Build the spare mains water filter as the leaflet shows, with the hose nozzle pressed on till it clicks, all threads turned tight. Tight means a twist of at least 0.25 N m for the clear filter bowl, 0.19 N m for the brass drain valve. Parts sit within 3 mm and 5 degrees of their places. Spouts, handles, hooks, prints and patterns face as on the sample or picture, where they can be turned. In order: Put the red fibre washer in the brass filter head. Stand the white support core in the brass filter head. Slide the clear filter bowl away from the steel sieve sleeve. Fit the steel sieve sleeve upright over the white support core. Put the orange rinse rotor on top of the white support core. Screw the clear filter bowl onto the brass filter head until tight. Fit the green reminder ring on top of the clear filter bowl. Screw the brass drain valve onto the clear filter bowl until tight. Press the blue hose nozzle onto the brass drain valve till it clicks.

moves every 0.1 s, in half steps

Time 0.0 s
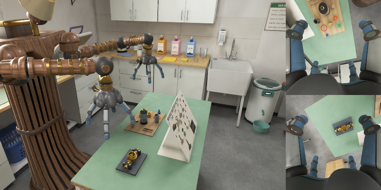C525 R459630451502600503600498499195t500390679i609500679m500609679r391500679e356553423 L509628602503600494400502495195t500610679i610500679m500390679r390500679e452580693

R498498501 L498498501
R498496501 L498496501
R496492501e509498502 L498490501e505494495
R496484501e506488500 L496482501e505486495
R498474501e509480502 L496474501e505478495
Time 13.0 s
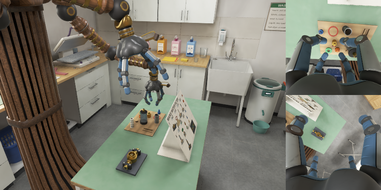C525 R498571440530595489450506414195t500390679i609500679m500609679r391500679e386476397 L520671584503600500544499410064t500542679i542500679m500458679r458500679e435593645

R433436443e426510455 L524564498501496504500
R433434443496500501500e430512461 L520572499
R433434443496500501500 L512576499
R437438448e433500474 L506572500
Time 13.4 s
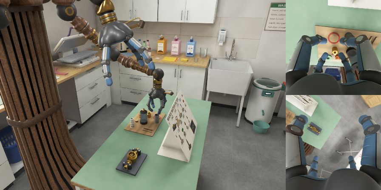C525 R484557428531594486450504414195t500390679i609500679m500609679r391500679e368475388 L525686583498600500547501412064t500542679i542500679m500458679r458500679e440593637

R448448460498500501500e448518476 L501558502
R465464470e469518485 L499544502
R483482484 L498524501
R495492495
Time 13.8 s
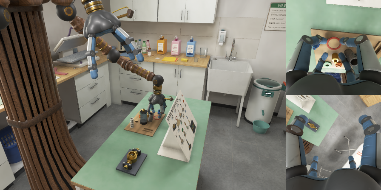C525 R474548419531594485450503414195t500390679i609500679m500609679r391500679e358477384 L526698583499600500547501412064t500542679i542500679m500458679r458500679e440595633

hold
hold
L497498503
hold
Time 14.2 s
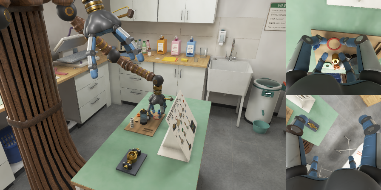C525 R474547419530594485450503414195t500390679i609500679m500609679r391500679e358477384 L526698583500600500547500412064t500542679i542500679m500458679r458500679e440595633

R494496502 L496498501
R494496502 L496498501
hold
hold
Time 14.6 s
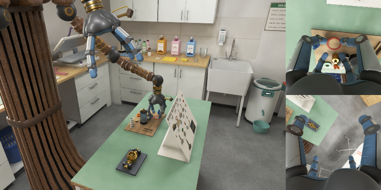C525 R473547419530594485450503414195t500390679i609500679m500609679r391500679e357477384 L526698583500600500547500412064t500542679i542500679m500458679r458500679e440595633

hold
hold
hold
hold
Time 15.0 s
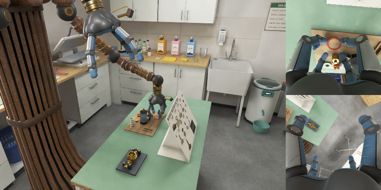C525 R473547419530594485450503414195t500390679i609500679m500609679r391500679e357477384 L526698583500600500547500412064t500542679i542500679m500458679r458500679e440595633

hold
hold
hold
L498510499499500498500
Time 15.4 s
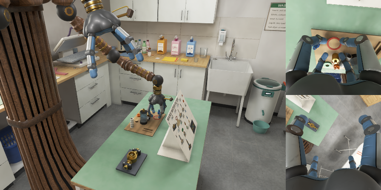C525 R473547419530594485450503414195t500390679i609500679m500609679r391500679e357477384 L526698583500600500547500412064t500542679i542500679m500458679r458500679e440595633

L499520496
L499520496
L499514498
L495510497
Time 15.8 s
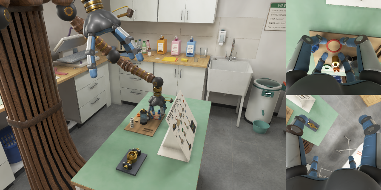C525 R473547419530594485450503414195t500390679i609500679m500609679r391500679e358477384 L526702583500600500547500412064t500542679i542500679m500458679r460499678e440595631

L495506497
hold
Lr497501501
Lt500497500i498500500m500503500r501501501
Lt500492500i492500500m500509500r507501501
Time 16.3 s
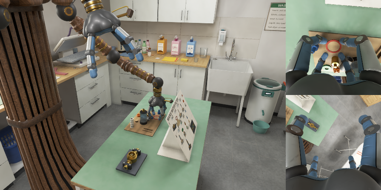C525 R473547419530594485450503414195t500390679i609500679m500609679r391500679e358477384 L526702582500600500547500412064t500541679i542500679m500458679r460499679e440596631

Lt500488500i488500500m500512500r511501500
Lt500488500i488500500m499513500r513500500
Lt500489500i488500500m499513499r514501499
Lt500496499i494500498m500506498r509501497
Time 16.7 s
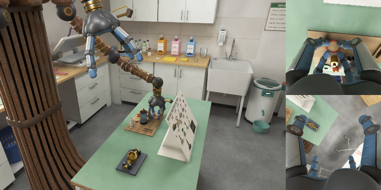C525 R473547419531594485450503414195t500390679i609500679m500609679r391500679e357477384 L525702582499600500546500411038t500528679i530500679m500470680r465498681e440596631

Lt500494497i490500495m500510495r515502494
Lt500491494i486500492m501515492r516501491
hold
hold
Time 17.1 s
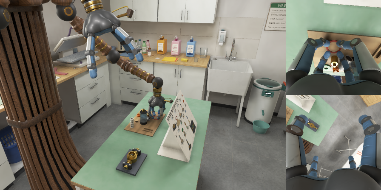C525 R473547419530594485450503414195t500390679i609500679m500609679r391500679e358477384 L525702582500600500546500411038t500528679i529500679m499470679r468499679e440596631

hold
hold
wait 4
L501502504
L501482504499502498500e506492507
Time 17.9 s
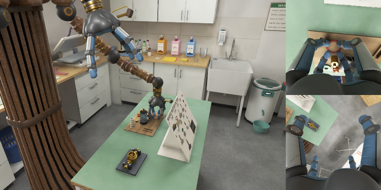C525 R473547419530594485450503414195t500390679i609500679m500609679r391500679e358477384 L526702582500600500547500411038t500528678i529500679m499471679r468500679e440596631

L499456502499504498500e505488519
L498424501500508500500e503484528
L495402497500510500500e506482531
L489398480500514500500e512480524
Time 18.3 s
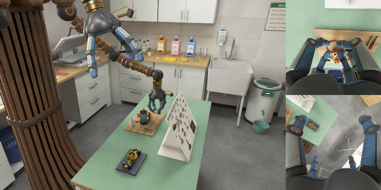C525 R474547419530594485450503414195t500390679i609500679m500609679r391500679e357477384 L526685581501600500541500409038t500528678i529500679m500471679r468500679e440593638

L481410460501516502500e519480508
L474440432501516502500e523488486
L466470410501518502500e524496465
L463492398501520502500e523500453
